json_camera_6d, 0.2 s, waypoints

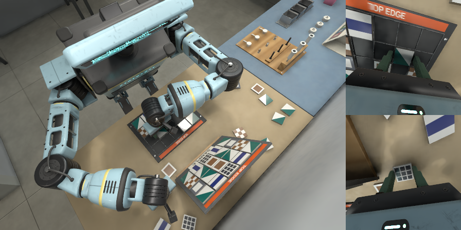R -37 312 692, 7 43 90, -70 66 -27, 47. L -56 74 797, 7 44 90, -75 61 -24, 56. Base. Camera 774, -7 -43 -90
{"right": {"position": [-0.037, 0.312, 0.692], "rotation": [0.711, 0.613, -0.346, -0.701, 0.662, -0.267], "gripper": 0.047}, "left": {"position": [-0.056, 0.074, 0.797], "rotation": [0.654, 0.660, -0.370, -0.753, 0.612, -0.241], "gripper": 0.056}, "base": [0.000, 0.000, 0.000]}

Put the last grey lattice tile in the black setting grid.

{"right": {"position": [-0.042, 0.298, 0.676], "rotation": [0.711, 0.611, -0.347, -0.700, 0.662, -0.267], "gripper": 0.039}, "left": {"position": [-0.051, 0.065, 0.787], "rotation": [0.645, 0.667, -0.373, -0.762, 0.604, -0.236], "gripper": 0.062}, "base": [0.000, 0.000, 0.000]}
